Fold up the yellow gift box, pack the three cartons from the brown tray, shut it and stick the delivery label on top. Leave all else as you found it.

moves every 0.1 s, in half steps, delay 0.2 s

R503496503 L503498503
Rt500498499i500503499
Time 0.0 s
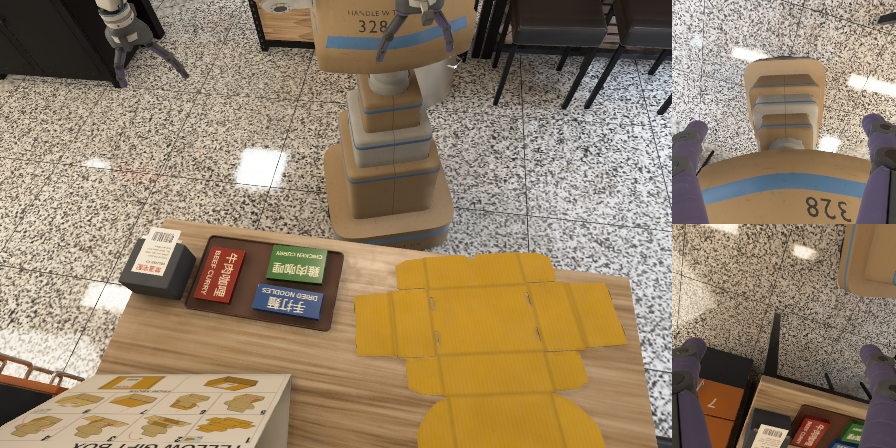C559 R377660452500600500599500510126t500426646i500574647e434581454 L529646441500600500401500490126t500575646i500426647e578577472

Rt500490494i500510495
Rt500481487i500520488
Rt500476482i500524484
Rt500481485i500520486
Rt500491492
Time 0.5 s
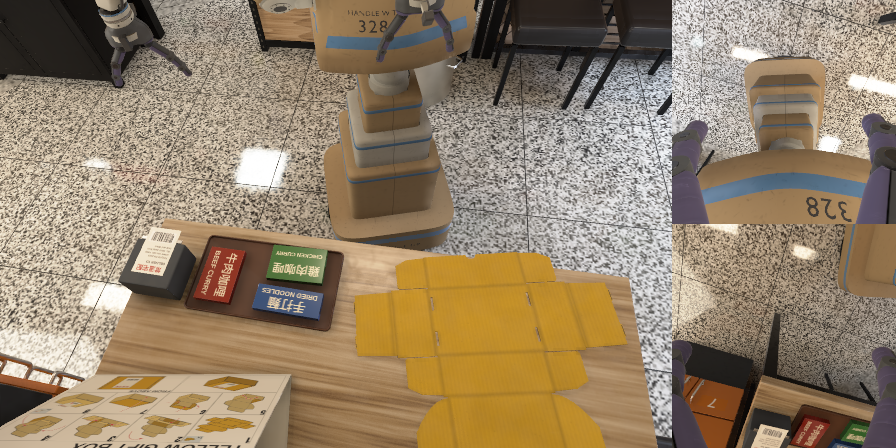C559 R377660452500600500599500510126t500412638i500586640e434581454 L529646441500600500401500489126t500575646i500426647e578577472

hold
hold
hold
B502502498
B507508494
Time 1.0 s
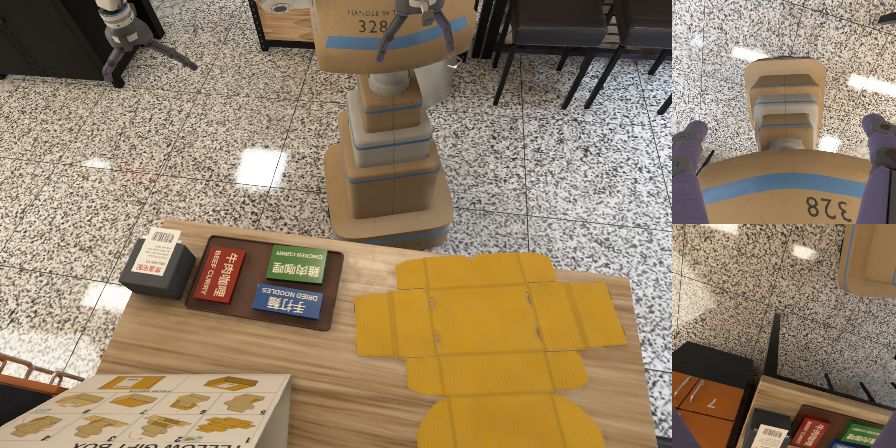C559 R377660452500600500599500510126t500399627i500602629e434581454 L529646441500600500401500489126t500575646i500426647e578577472

B514517489
R506496500 B521525484
B528532479
B534539474
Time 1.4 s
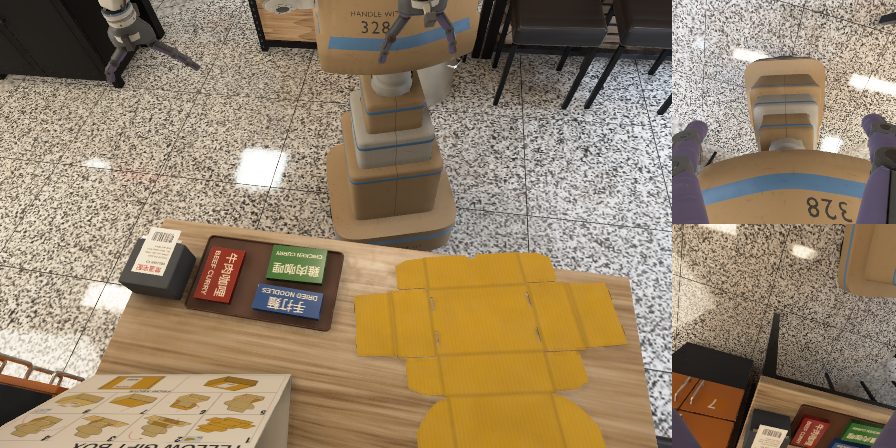C559 R381660452500600500600500508126t500399627i500602629e439581452 L533646438500600500400500492126t500575646i500426647e584577465

B538544470
B543548467
L503498503 B544550466
B545551465
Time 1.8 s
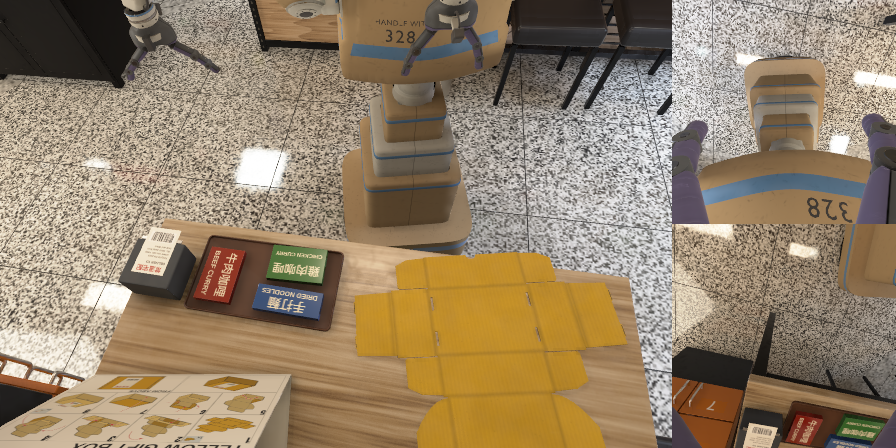C559 R393660451500600500600500501126t500399627i500602629e450581447 L543646426500600500400500499126t500575646i500426647e595577452

B545550466
B543548468
R500498503 B540546469
B536541472
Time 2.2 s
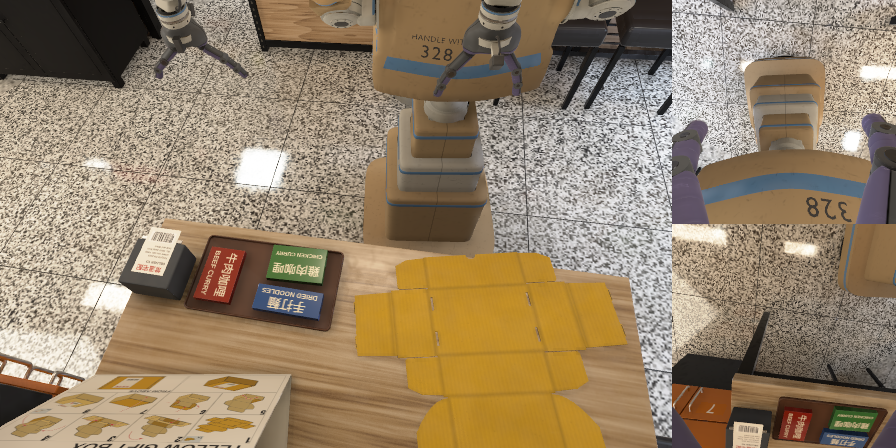C559 R410660447500600500600500491126t500399627i500602629e466581438 L558646407500600500400500509126t500575646i500426647e611577428

B529534477
B524528481
B517519487
B510512493
